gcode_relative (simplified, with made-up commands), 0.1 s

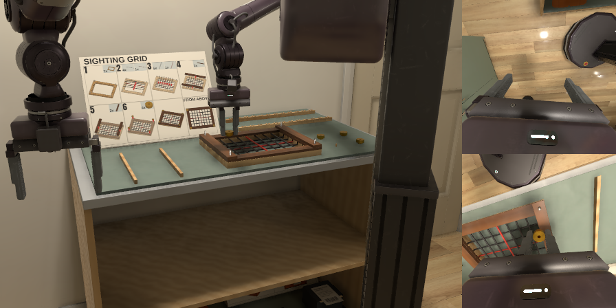R 333 -276 99, 0 0 -100, 89 45 0, 24. L 450 329 161, 0 0 -100, -88 -47 0, 110. Base. Camera -15 939 463, 26 -91 -32, -96 -27 0

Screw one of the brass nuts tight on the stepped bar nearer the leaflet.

T1 G91 G1 X1.1 Y1.3 Z-3.5 A-0.1 B-0.3 C1.4 S0.3
